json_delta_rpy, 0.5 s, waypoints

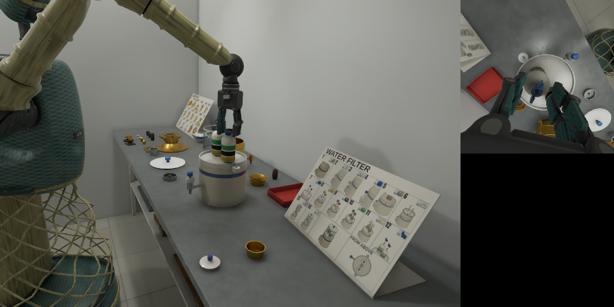R 799 -39 296, 0 0 -100, -91 42 0, 50. Base. Camera 832 -1134 557, -2 95 -31, 100 3 4

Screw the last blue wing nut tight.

{"arm": {"position": {"x": 0.8, "y": -1.3, "z": 1.0}, "rotation": {"roll": 0.1, "pitch": 0.1, "yaw": 61.9}}}
